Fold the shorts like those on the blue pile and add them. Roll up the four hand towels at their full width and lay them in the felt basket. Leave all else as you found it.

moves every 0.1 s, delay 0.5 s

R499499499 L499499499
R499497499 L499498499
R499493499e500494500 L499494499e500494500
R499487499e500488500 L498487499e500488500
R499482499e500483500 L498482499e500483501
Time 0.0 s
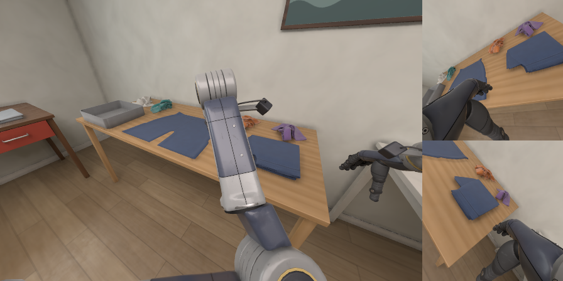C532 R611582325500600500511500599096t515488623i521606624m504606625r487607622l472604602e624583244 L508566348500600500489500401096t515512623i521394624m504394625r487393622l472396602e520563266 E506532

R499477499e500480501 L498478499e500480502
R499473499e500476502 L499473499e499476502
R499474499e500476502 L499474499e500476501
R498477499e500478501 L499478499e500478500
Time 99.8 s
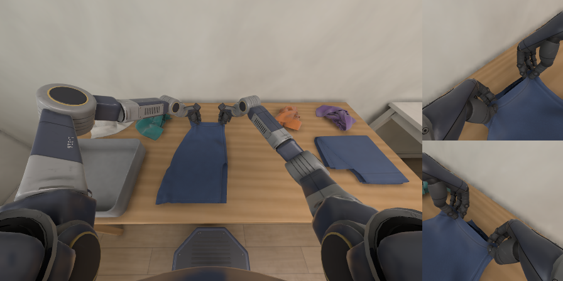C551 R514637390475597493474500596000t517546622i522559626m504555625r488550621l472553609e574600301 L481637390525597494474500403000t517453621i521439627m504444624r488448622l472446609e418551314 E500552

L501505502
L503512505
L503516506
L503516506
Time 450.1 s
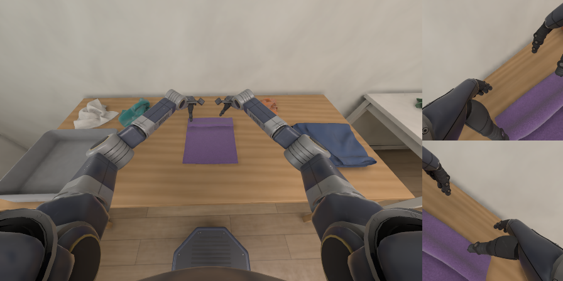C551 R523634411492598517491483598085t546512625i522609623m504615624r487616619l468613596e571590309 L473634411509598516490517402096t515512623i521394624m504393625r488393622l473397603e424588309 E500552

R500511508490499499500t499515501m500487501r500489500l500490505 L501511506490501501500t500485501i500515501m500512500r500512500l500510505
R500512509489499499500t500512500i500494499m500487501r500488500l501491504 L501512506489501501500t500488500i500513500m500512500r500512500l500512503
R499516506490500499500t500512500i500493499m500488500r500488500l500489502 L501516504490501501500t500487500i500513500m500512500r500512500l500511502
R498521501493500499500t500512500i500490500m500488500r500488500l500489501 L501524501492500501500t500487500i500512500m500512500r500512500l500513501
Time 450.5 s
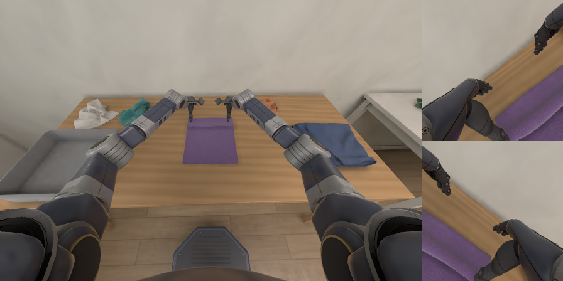C551 R523634411492598517491483598096t519488623i521605624m504607625r488607622l472603603e571590309 L473634411509598516490517402096t515512623i521394624m504393625r488393622l473397603e424588309 E500552

R500517497497500499500t500512500i500489500m500488500r500488500l500488500 L500525498495500501500t500488500i500512500m500512500r500512500l499511500
R502507496t500510500i500489500m500488500r500488500l500489500 L499514496t500491500i500505500m500512500r500512500l500509500
R502500497500500500500t500508500i500489500m500495500r500489500l500495500 L499504496t500498500i500505500m500511500r500510500l500503500
Rt500502500i500493500m500494500r500495500l500495500 Lt500498500m500505500r500505500l500502500
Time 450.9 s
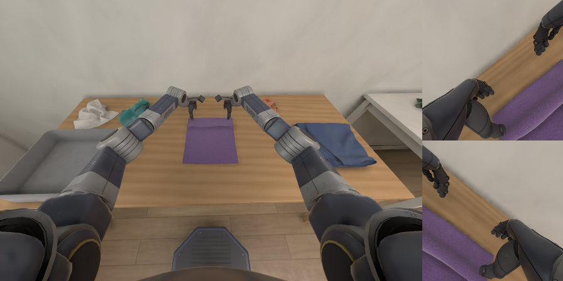C551 R523639414493600503490496599073t515504624i521592626m504592626r488594622l472593608e561584314 L473639413508600503489504401071t515495624i521412625m504407625r488407622l473409609e434584313 E500552

Rt500502500i500494500r500497500l500498500 Lt500501500i500501500m500500499r500506500l500504500
Rt500503499i500498499m500497499 Lt500491498i500504499m500501499r500505500l500505500
Rt500499500i500498500m500499500 Lt499500500i501500500m500501500r500502500l500501500
Rt500501500i500499500r500499500 Lt500493499i500504500m500503500r500503500l500503500
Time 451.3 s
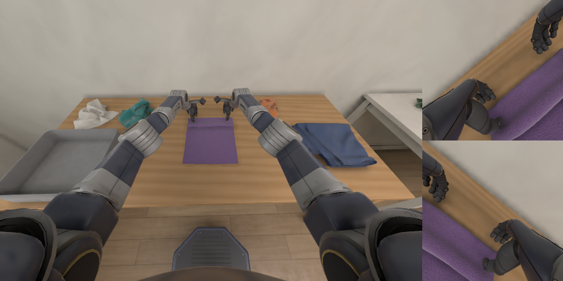C551 R523645415493600496490503599045t515519625i521580626m504576626r488578622l472578609e549580315 L474648414507600494488495401041t515481624i521427625m504422625r488422622l472425609e448580316 E500552

Rt500499500 L500497496t500503501i500499501m500500501r500499500l500499500
L500497495t500501500m500501500
Li500498500r500497500l500497500
Lt500501500
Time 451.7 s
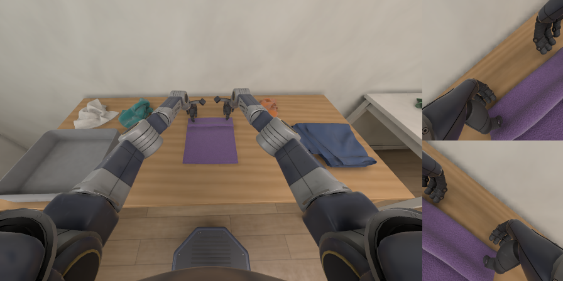C551 R523645415493600496490503599034t515523624i521572626m504571625r488572622l472573609e548579316 L474648414507600494488495401036t515478624i521429625m504427625r488430622l472429610e448580316 E500552

hold
hold
R501498495 L500498496
R501498493 L500498494 B502500500
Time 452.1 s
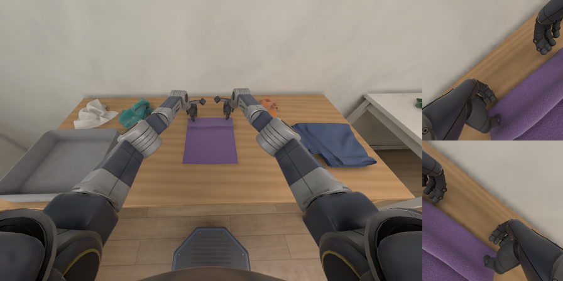C551 R523645415493600496490503599033t515523624i521571626m504571626r488571622l472573609e548579316 L474648414506600495488495401032t515476624i521430626m504429625r488431622l472429610e447581316 E500552

R501499491 L499499491 B505500500
R500499489 L499499489 B508500500
R500500487 L500500487 B511500500
R500500486 L500499486 B513500499
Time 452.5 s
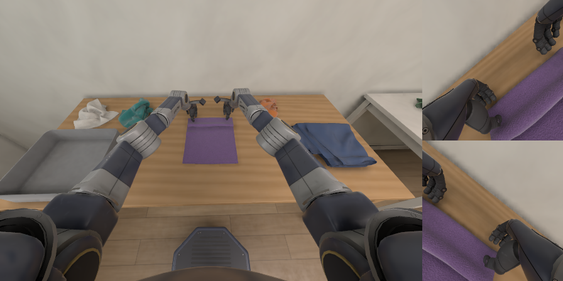C551 R523645415493600496490503599033t515523624i521571626m504571626r488571622l472573609e548579316 L474648413506600494488495401033t515477624i521429625m504429625r488429622l472427610e447581315 E500552

R500499485 L500499485e483505495 B514500499
R500499484 L500499484 B514500500
R500499484e515505495 L500499484 B513500500
R500499486 L500499486 B512500500
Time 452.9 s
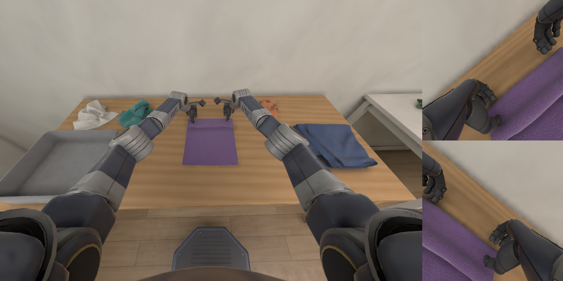C551 R523645412494600496490503599033t515523624i521571626m504571626r488571622l472573609e555583314 L473648410506600495488496401033t515477624i521429625m504429625r488429622l472427610e440584314 E500552

R500498489 L500499488 B510500500
R500499491 L500499491 B507500500
R501500494 B504500500
L500498497
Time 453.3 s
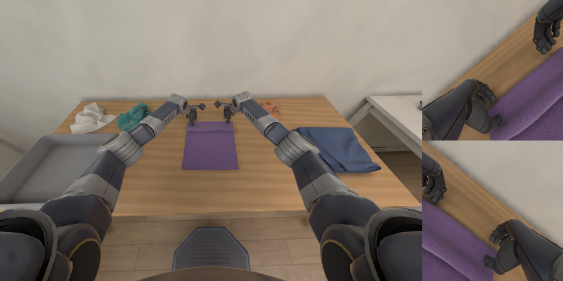C551 R523646406493600496490503599033t515523624i521571626m504571626r488571622l472573609e564589310 L473648404506600495489495401033t515477624i521429625m504429625r488429622l472427610e431588310 E500552

hold
L500499498
hold
hold
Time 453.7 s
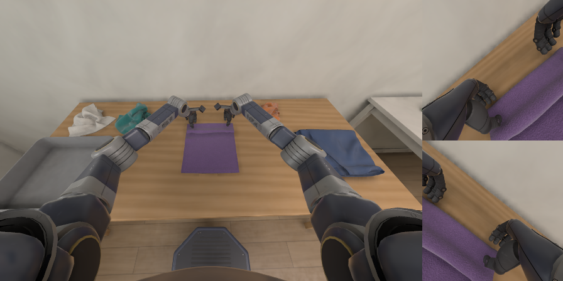C551 R523646401493600496490503599033t515523624i521571626m504571626r488571622l472573609e569591308 L473648400506600495488495401033t515477624i521429625m504429625r488429622l472427610e427591308 E500552

hold
hold
R500505498 L500500499501500500500
R500511498i500499500m500499500 L501503499502500500500
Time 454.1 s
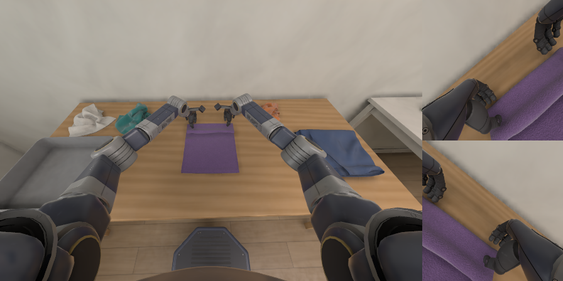C551 R523646402493600496490503599033t515523624i521571626m504571626r488571622l472573609e569591309 L473648400506600495488495401033t515477624i521429625m504429625r488429622l472427610e426591309 E500552

R500514498t500501500 L500508499501499500500t500495500i500502500m500501500r500505500l500505500
R500512498499500500500 L500510499499500500500t500500501i500499500m500499500r500501500l500501500
R501507498 L500506499t500496500i500502500m500501500r500505500l500505500
Lt500501500i500499500r500497500l500497500
Lm500501500
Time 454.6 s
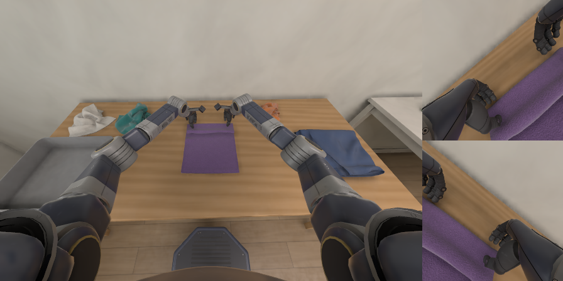C551 R523647402493600496490503599033t515523624i521571626m504571626r488571622l472573609e569591309 L473648400506600495488496401033t515477624i521429625m504429625r488429622l472427610e427591309 E500552

Rt500500501
Ri500498500m499498500r500498500l500499500 Lt501499500i500502500m500501500r500501500l500501500
R500502499t500504499i500497499m500498499r500493500l500493500 Lt501495499r500506500l500505500
R500502500t500501500i500499500m500499500r500495500l500495500 L500502500t501486497i500507498m500503499
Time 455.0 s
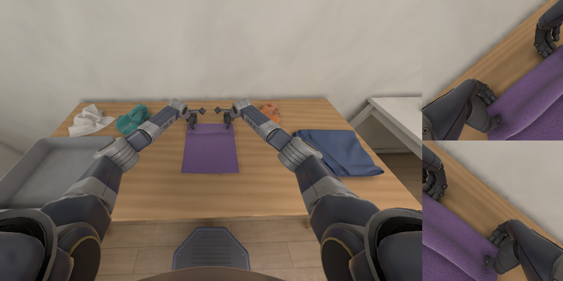C551 R523651402493600495489504599031t515523624i521570625m505570626r488571622l472573609e567592309 L474651401507600495488496401032t515476625i521430625m504429625r488432622l472430610e428592309 E500552

Rt500505499i500498499m500499499r500494500l500493500 L500502500499499500500t503475493i500512497m500506499l501504500
R500502501499500500500t501516497i500493499m500496499 L500502501t504466487i499517495m500509497
Rt503529491i500486496m500493498 L500501501t503472487i499515495m500509497r500502500l500502500
R500501500t504536485i499483494m500491497 L500500501t502480491i499513496m500508498r500504500l500504500
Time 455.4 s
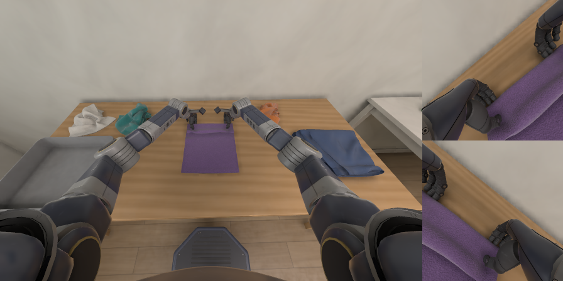C551 R523651402493600495489504599031t515523625i521570625m504569626r488571622l472573609e567592309 L474651401507600495488496401032t515476624i521430625m504430625r488429622l472428610e428592309 E500552

R501501500t503529486i499484494m500490497r500497500l500498500 L499500500499500500500t502481490m501507498r500504500
R501500500499500500500t502520490i499486495r500496500l500497500 L499499500t503480490i500515495m501507498r500504500l500504499
R500498500m500494499 L499499500499501501500t503478489i500516494m501508498r500504500l500504500
R500498500499500499500t503520490i500484495m500494499r500497500l500497500 L500500500m500508498
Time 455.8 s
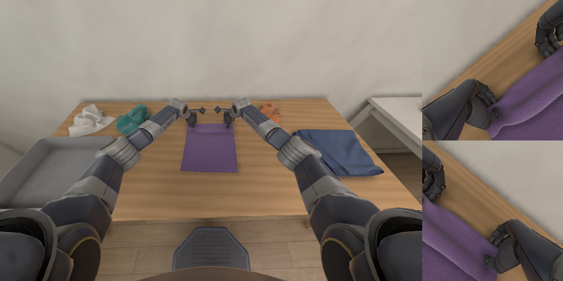C551 R523651402493600494490505599025t515526624i521566625m504567625r488564622l472566609e566592310 L474651401507600494489494401005t517458620i521440623m504436624r488435622l473433610e429591310 E500552

R500499500499500499500t503521489i500483494m500493498r500497500l500497500 L500500500499500500500t502479489r500503500l500503500
Rt503520490i500483494r500497500l500497500 Lt502480490i499516494
Rt502519491i499483495m501494498r500497500l501497500 Lt502482492i499515496r500502500
Li499515495l500501500
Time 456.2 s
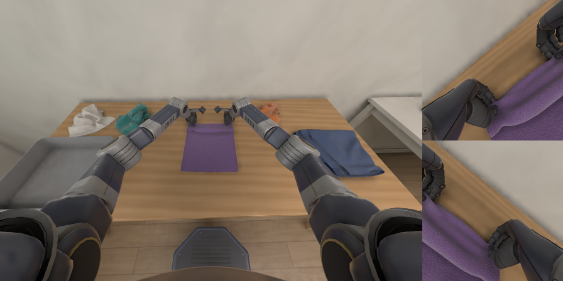C551 R523652403493600493489507599001t516544619i520561623m504559623r488561622l472563609e565591310 L474651402507600493489494401002t517456620i520440624m504439623r488439622l472437609e430591310 E500552

Rt503523488i499481493m501493497r500498500l500498500 Lt503477488i499519493m500509497r500502500l500501500
Rt503525487i500480492m500492497r500498500l500498500 Lt503475486i500520492m500510496l500502500
Rt503526487 Li500520492
Rm500492497 Lt503474486r500502499
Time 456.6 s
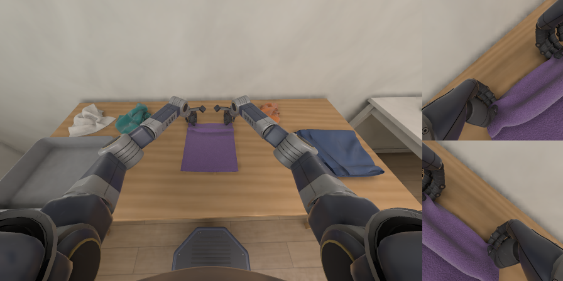C551 R523651403494599491490508599000t516544620i521560624m504558623r488557622l472560609e563590311 L474651402506599491488492401001t517456620i521440624m504440624r488443622l472441609e431590311 E500552

Rt503526486i499479492m501491497r500498500l500498500 Ll501501500
Rt503526485i499478491 Li498520492m501510496
Rt503527485 Ll500501500
Ri499477491m500491496r500499500l500499500 Lr500501500l500501500
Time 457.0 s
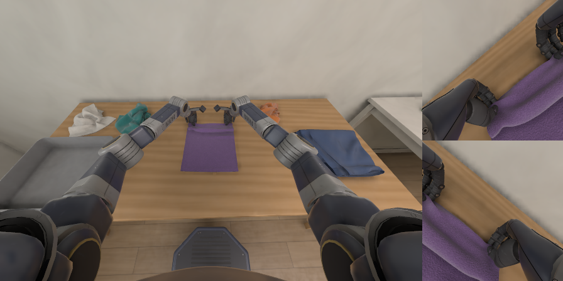C551 R523651403494599492490508599000t516544621i520560625m504557624r488555622l472557609e563590311 L474651402506599491488492401000t517456621i522440625m504441624r488444622l472443609e431590311 E500552

Rm500490496l500499500 Lt503473485i500521491m501510496l500501500
Rt503527485r500499500 Lr500502500
Ri493482492r500498499l500499500 Ll500501500
Rt503527485m500489495l500499500
Lm500511495
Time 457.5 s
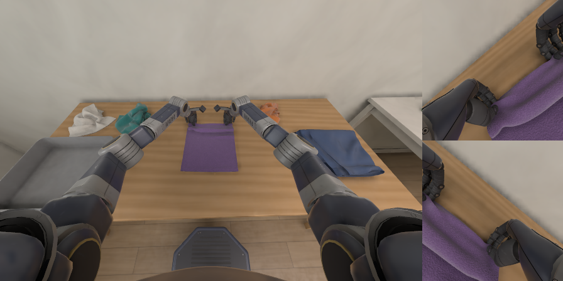C551 R523651403494599492490508599000t517544621i523559626m505556625r488553622l472554609e563590311 L474651402506599491488492401000t516456621i520440625m504442625r488446621l473444609e431590311 E500552

Ri491486493r500499500l500499500
Rt504527485
R502494498504500501500t504527485i492484493 L499495498504499500500t502472485
R503486497509501501500i494482492 L498487498509499499500
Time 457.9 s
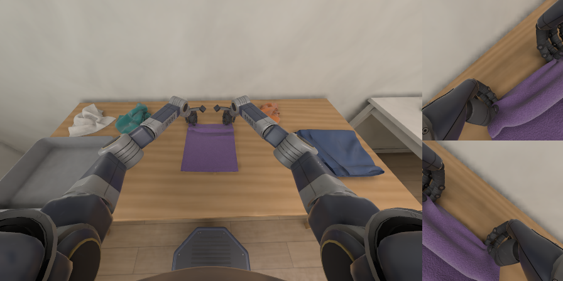C551 R523651403494599491490508599000t516545621i528554625m504556625r488552622l472553609e563590311 L474651402506599492488492401000t518456621i524441625m504442625r488447622l472445609e431590311 E500552

R503484496510501501500m502488495r500499500l501499500 L498484497510499499500i496521491
R501486495509500501500t504527485 L499486496509499499500
R500488495507500501500 L499489496507500499500i496522491l500501500
R500489495507501501500t503528484r500499500l500499500 L498490496506500500500
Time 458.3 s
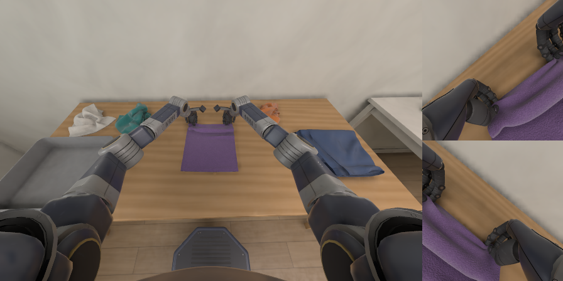C551 R523651403494599491490508599000t515546621i525554625m503556625r488550621l472552609e563590311 L474651402506599492488492401000t518456621i524441625m503442625r488447621l472446609e431590311 E500552

R501490493507501500500m502488494e512504493 L498490494507499500500r500501500e488503493
R502490490507500500500 L499489491508499499500t502472484m502511495
R502490488508500501500 L499489489508500499500i497523490
R501489487508501501500 L498490488508500499500m501511495
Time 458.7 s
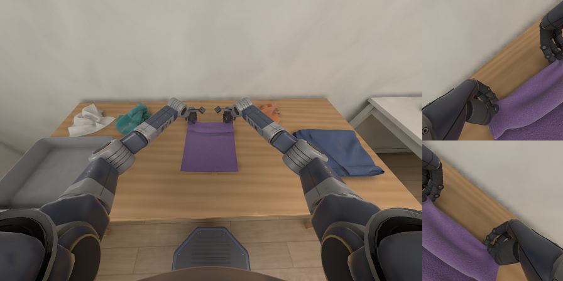C551 R523646403492600505490494599000t517546621i529553625m503556625r488549622l473552609e572594307 L474646402508600505490506401000t518455622i523440626m503442625r488448621l472446609e424593307 E500552

R501491486508501501500 L498491488508499499500
R502493486509501501500 L498493486508499499500
R502495485509500501500 L498494485509499499500
R502495484509500501500 L497495484509499500500
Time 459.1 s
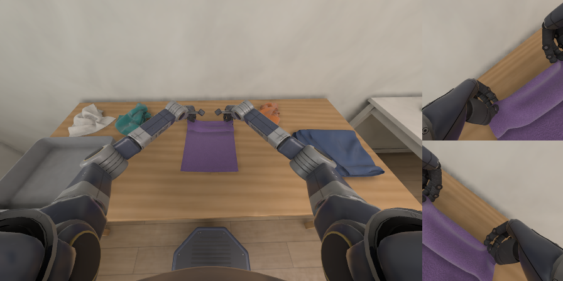C551 R523641400492598515491484598000t517547622i529553625m505556626r488549622l472551609e577597303 L473641400509598516490516402000t518455622i523440626m503442625r488448621l472446609e418595303 E500552

R502496489506501500500 L498496489506499500500
R502498495 L498498495
Re503497501 Le498498501
R502500500500500500500
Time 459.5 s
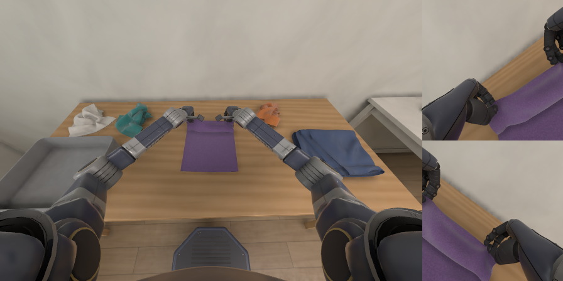C551 R523637395490595528493471595000t517547622i529553625m505556626r488549622l472551609e582603295 L473637395510596528491529405000t516455622i516440626m503443625r488449621l472447609e413601296 E500552

hold
hold
R503501495502500500500 L498500496502499500500
R502502490504500500500 L498502491505499500500
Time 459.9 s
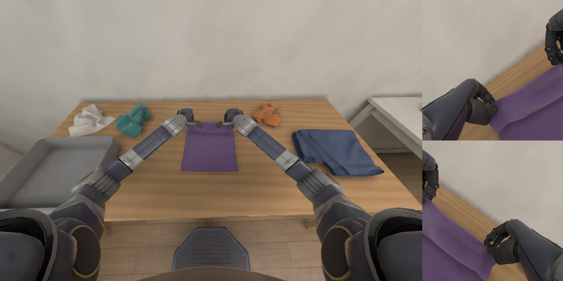C551 R523636391490592537494462592000t517547621i529553625m505556626r488549622l472551609e583608290 L473636392511592536492537408000t516455622i516440626m503443625r488449621l472447609e412607291 E500552

R502503486505501500500 L498503488506499500500
R502503485505501500500 L498503487505499500500
R502504485505500500500 L498505487505499500500
R502506486505500500500 L497506488505499499500
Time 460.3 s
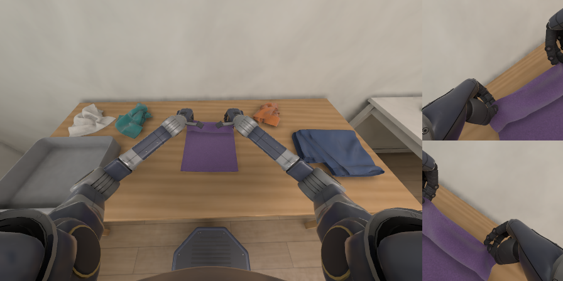C551 R523636391490592537494462592000t517547621i529553625m505556626r488549622l472551609e584608290 L473636391511593536492537407000t516455622i516440626m503443625r488449621l472447609e412606290 E500552

R502508486505501500500 L497507488505500499500
R502508486505501500500 L498507488505500500500
R502508487504500500500 L498508489504499500500e504510483
R502508488502500500500 L497508490e504508485
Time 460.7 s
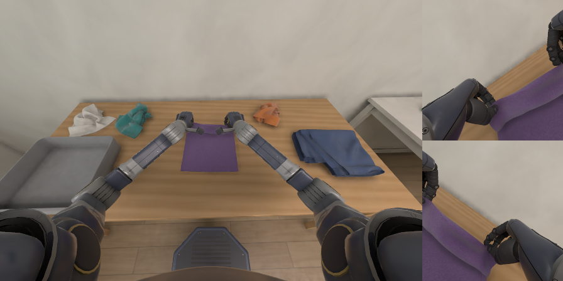C551 R523637386489590543494456590000t517547621i529553625m505556626r488549622l472551609e584614283 L473637387511590543493544410000t516455621i516440626m503443625r488449621l472447609e412612284 E500552

R502509489502501500500e496508484 L498509490502499500500e506509485
R502510489502501500500 L498509490502499500500
R502511489501500500500 L498510490
R502512488 L498512490
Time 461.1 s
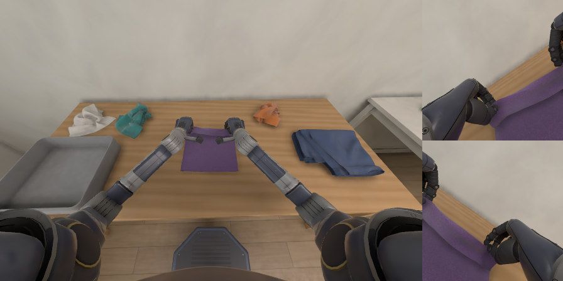C551 R523639381489586550495449586000t517547621i529553625m505556626r488549622l472551609e581621273 L473639382512586550494551414000t516455621i516439626m503443625r488449621l472447609e414619274 E500552

R502509491 L498510493
R502504496
hold
hold
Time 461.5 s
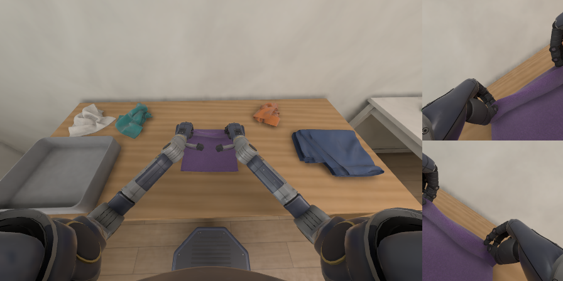C551 R523643376489584553496446584000t517547621i529553625m505556626r488549622l472551609e579625265 L473643378512584553495554416000t516455621i516439626m503443625r488449621l472447609e416623267 E500552

R501497502 L497496502
R501493503t502522488i490486494m499489495r500501500l500501500 L497492503t502478488i504522492m501509496r500499500l500499500
R502493501t500505497i491495497m499498498r500508500l499507500 L498493501t500494497i504512496m501502498r500494500l500494500
R502495498498500500500t499492502i494501499m499501499l500509500 L498495498499500501500t498508502i503502499m501498500r500491500l499492500
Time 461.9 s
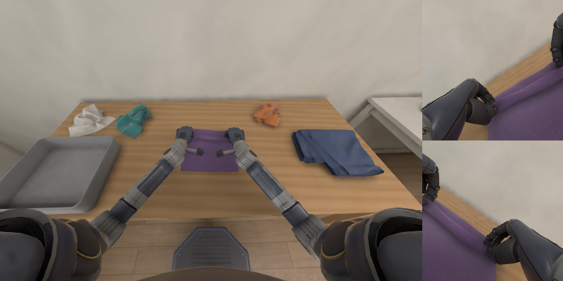C551 R523646373488584554496446584000t517547621i529553625m505556626r488549622l472551609e577627260 L473647375513584553495554416000t516455621i516439626m503443625r488449621l472447609e418625263 E500552

R502494496497500499500t500481503i498510499m501509500r500511500l500513500 L498493497497500501500t496517503i500495499m500492500r500491500l500487500
R502491496496500499500t501484504i498503499m501503500r500506500l500506500 L498491497495500501500t495513503i500498499m500496500l500494500
R500487497494500499500t500481502i498511500m501511500r500509500l500508500 L500487497494500501500t497516501i500491500m500491500r500490500l500491500
R499483499493499499500t500494500i500503500m500503500 L501483498493501501500t499504500i500497500m500498500r500495500l501498500
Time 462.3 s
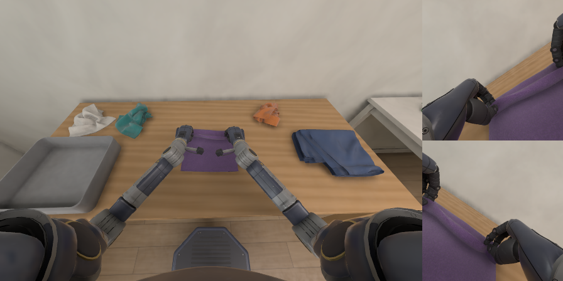C551 R523645374488584553495446584000t516547621i528554625m505556626r488549622l472551609e577626261 L473645376512584553495554416000t517455622i517439626m503443625r488448621l472446609e417624264 E500552

R499485505491499499500t500493500i500508501m500508500r500510500l501509500e515479533 L501485503491501501500t500507499i500493500m500493500r500491500l501492500
R499488512488499499500i501505500l500507500 L501488508489501501500t501503500
R499490516487499499500t500497500 L501490510488501501500r500496500
R499490516488499499500m500502500r500502500l500503500 L500490511487501501500t500502500i500497500m500497500r500498500l500498500e494472535
